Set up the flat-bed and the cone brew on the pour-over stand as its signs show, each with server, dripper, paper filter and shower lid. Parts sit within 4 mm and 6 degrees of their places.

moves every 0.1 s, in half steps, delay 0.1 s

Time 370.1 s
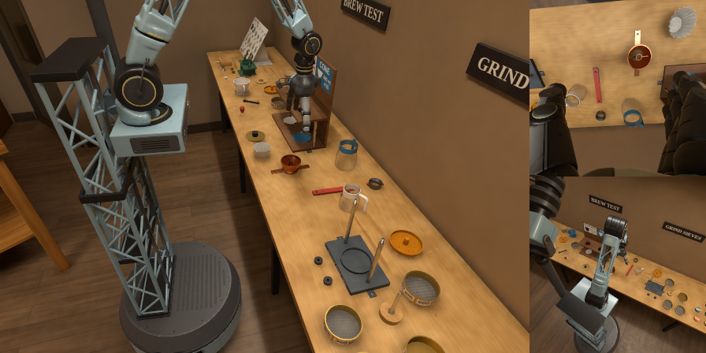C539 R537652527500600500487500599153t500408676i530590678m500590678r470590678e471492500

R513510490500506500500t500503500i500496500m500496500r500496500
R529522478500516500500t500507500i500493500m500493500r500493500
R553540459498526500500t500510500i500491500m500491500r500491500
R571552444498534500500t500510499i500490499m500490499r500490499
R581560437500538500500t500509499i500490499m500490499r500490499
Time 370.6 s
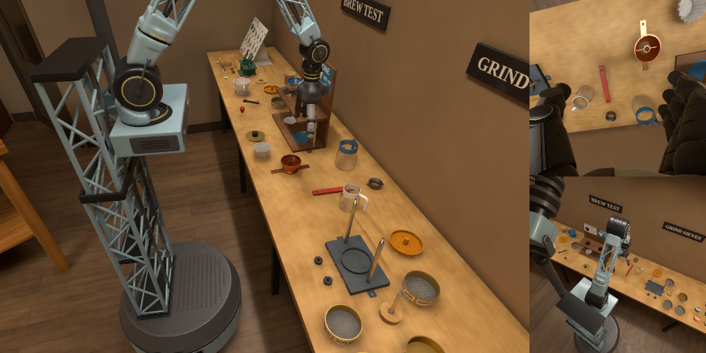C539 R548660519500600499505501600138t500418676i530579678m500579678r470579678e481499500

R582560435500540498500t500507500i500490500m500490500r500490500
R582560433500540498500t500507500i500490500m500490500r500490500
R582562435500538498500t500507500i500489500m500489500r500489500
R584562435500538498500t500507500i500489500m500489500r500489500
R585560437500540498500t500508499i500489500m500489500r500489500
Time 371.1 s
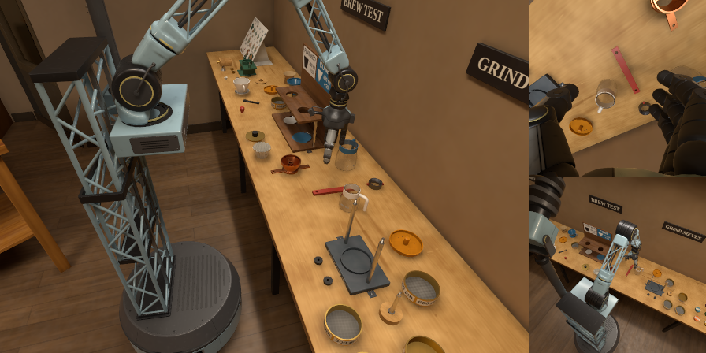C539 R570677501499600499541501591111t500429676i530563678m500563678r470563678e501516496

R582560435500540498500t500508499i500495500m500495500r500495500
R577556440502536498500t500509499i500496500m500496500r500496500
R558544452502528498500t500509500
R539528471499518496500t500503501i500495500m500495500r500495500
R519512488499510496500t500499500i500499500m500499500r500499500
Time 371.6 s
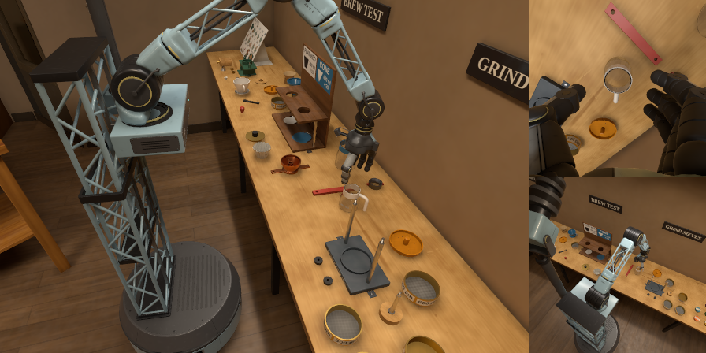C539 R588690486499600500566500575093t500439676i530555678m500555678r470555678e514533491

Rt500501500
Rt500503500i500499500m500499500r500499500
Rt500511500i500495500m500495500r500495500
Rt500503500i500501500m500501500r500501500
hold
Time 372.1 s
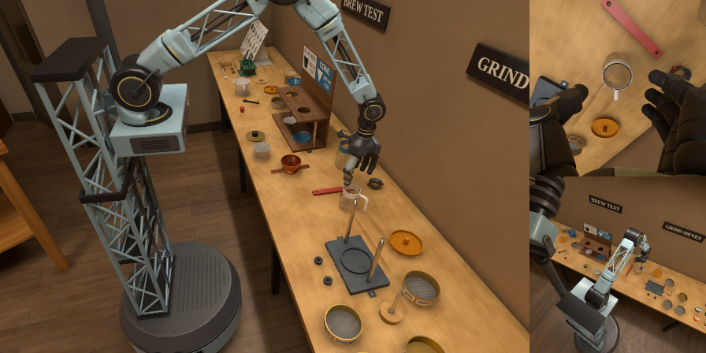C539 R589690486500600500567500574085t500445676i530552678m500552678r470552678e514533491

R500508500e503506510
R500522500
R500544500
R498566498
R498572498
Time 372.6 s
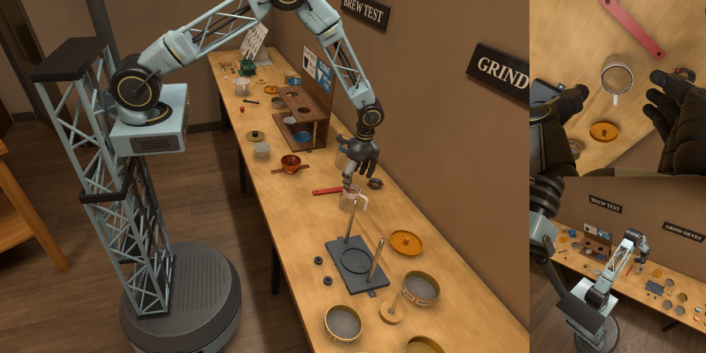C539 R589699486500600500567500574089t500443676i530555678m500555678r470555678e517540492

R500564500500500500500
R498548500t500503500i500496500m500496500r500496500
R500530500t500507500i500493500m500493500r500493500
R500516500t500510500i500490500m500490500r500490500
Rt500512500i500489500m500489500r500489500
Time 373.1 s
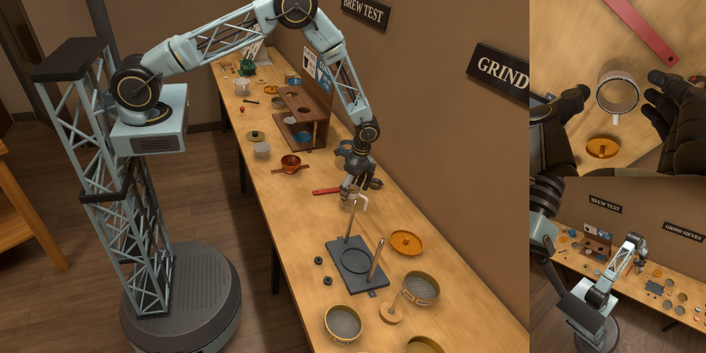C539 R589711486500600500567500574078t500448676i530549678m500549678r470549678e522548491

R498502500t500512500i500488500m500488500r500488500
Rt500512500i500488500m500488500r500488500
Rt500512500i500488500m500488500r500488500
Rt500499500i500489500m500501500r500489500
Ri500489500r500489500
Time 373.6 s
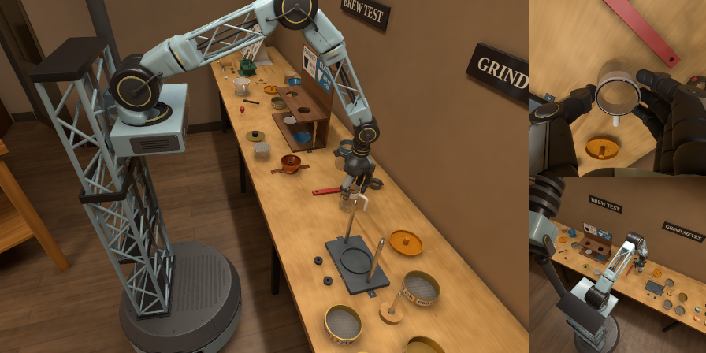C539 R589711486500600500567500574058t500459677i530532678m500540679r470532678e522548491

Rt500508498i500499500m500494499r500499500
Rt500517496i500499498m500490498r500499498
Rt500523495i500497498m500487498r500497498
R500492500t500520495m500486497
R500478500t500519495i500494499m500482497r500494499
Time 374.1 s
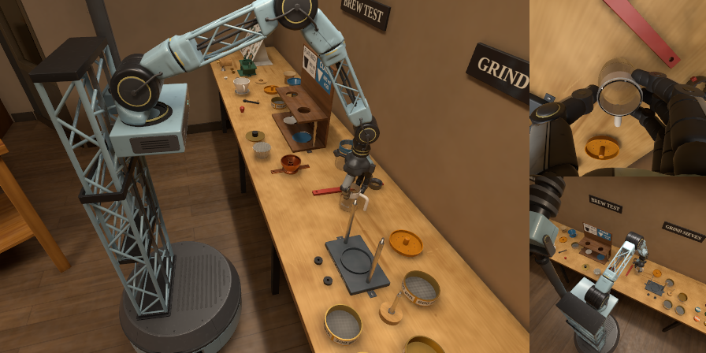C539 R589711486500600500567500574056t500463675i530528677m500542678r470528677e521548491

R500460500m500480496r500493498
R500440500
R500438500
R500450500
R500470500
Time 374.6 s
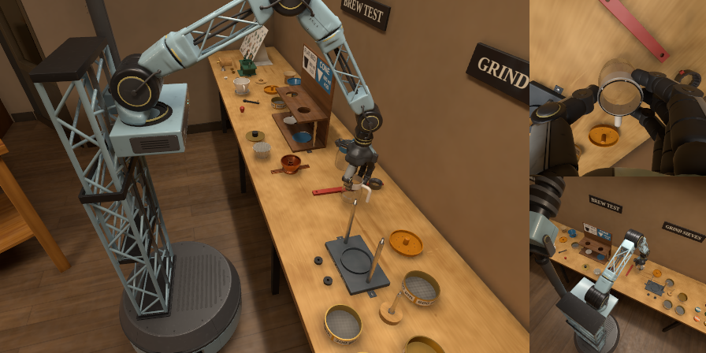C539 R588698486500600500567500574056t500463675i530528677m500542678r470528677e517538491

hold
hold
hold
hold
R488494518500508500500
R475488538500516500500
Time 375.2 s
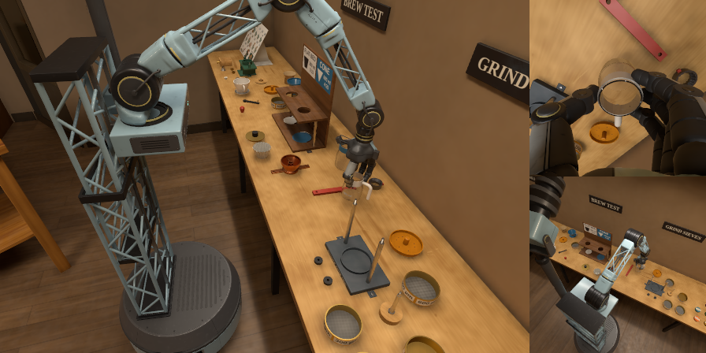C539 R588696486500600500568500573056t500463675i530528677m500542678r470528677e516537492

R456480564498526498500
R440474584498536498500e458462584
R432474600500542500500e451462591
R433474602500542500500
R432474598498542500500
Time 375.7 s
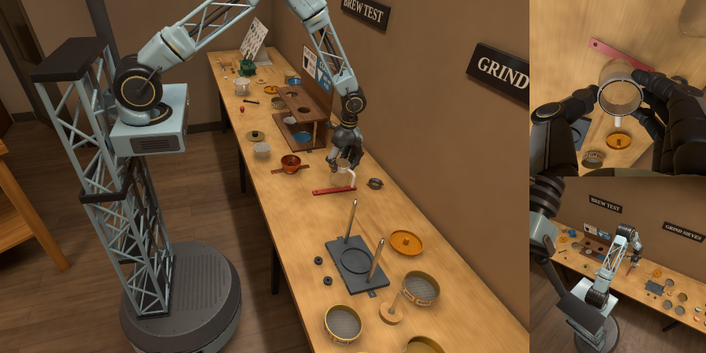C539 R574691508501600500587499549056t500463675i530528677m500542678r470528677e505527512

R430474600498542500500
R431476602500540500500
R430480600500540500500
R430480600500540500500
R429482602500540500500e426486582
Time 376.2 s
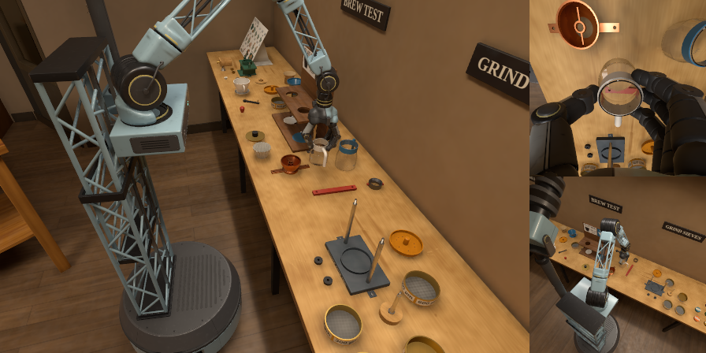C539 R556685535501600499599499511056t500463675i530528677m500542678r470528677e487520535

R431482602500538500500e422490581
R430484600500538500500
R428488598500538500500
R428494600500538500500
R431498604500536500500
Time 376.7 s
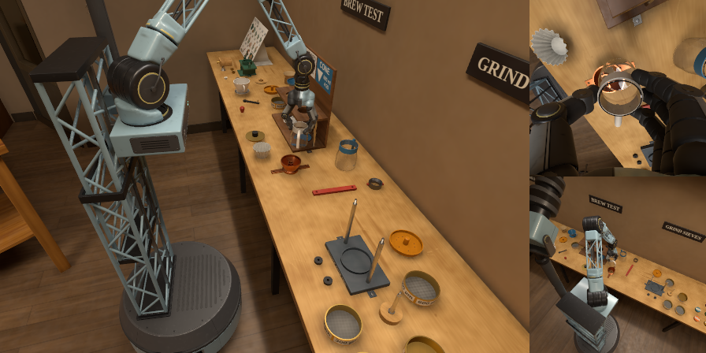C539 R536681563501600499597499474056t500463675i530528677m500542678r470528677e466518555

R435502605500536498500
R439506609500536498500
R443508608500536500500e424534568
R448514610500536500500
R448516612502536500500
